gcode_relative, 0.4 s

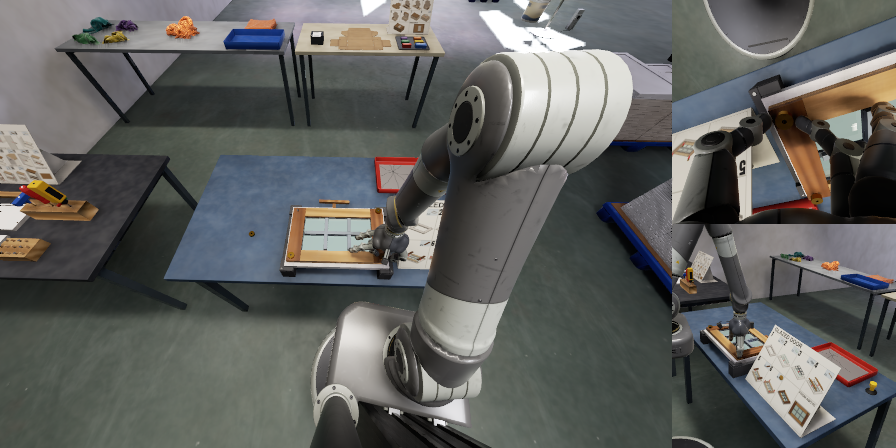R 390 65 921, 0 0 -100, 22 98 0, 31, tips 0 -28 176, 30 115 164, 0 26 178, -30 114 166. Base. Head 11 57. Camera 9 170 1680, 53 11 -84, 19 -98 0

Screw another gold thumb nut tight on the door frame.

G91 G1 X0.3 Y-0.6 Z0.1 A-0.1 B-0.1 C47.8 S7.0
M100 (thumb) 0.0 8.1 0.1
M100 (index) 0.0 2.7 -2.8
M100 (middle) 0.0 -6.2 0.0
M100 (ring) 0.0 6.0 -4.3
